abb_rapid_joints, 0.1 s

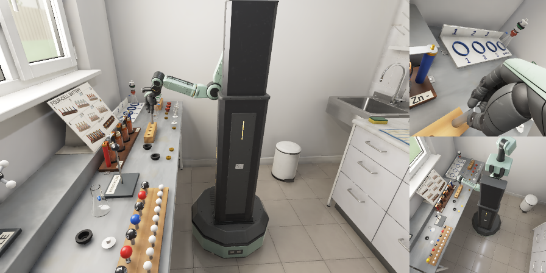R joints -89 14 94 -30 -86 53, 186 550 142, 0 0 -100, 85 52 0, 8, tips 20 43 149, 31 69 149, 8 72 150, -13 51 67. Torso joints 774. Base. Camera -1231 273 627, 90 -6 -44, -6 -100 1
MoveAbsJ [-88.5,13.6,94.4,-30.2,-86.4,53.3], vmax, fine, tool0;
g_MoveTo 8.2;
Set_thumb [19.9,43.1,148.7];
Set_index [31.2,68.8,149.4];
Set_middle [7.5,72.0,149.8];
Set_ring [-13.3,50.6,67.2];
Set_torso [774.3];
Set_base [0.0,0.0,0.0];

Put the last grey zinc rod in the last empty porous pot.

g_MoveTo 12.7;
Set_thumb [19.9,40.2,148.7];
Set_index [31.2,71.8,149.4];
Set_middle [7.5,75.0,149.8];
Set_ring [-13.3,50.1,67.1];
Set_base [0.1,0.0,0.0];
